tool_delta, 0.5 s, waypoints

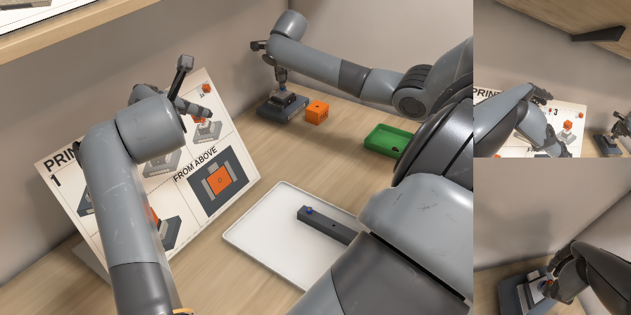R 87 584 1074, 0 100 0, 4 0 100, 23, tips 16 25 124, 25 65 125, 6 66 125, -13 40 66. L -134 376 625, 39 56 73, 86 5 -50, 96, tips 17 13 122, 29 -106 123, 6 -107 125, -18 -107 121. Base. Camera 684, -5 63 78, 100 7 0

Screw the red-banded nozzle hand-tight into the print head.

R504506501500500501486t501506499i500500500m500500500r500500500 L501500501
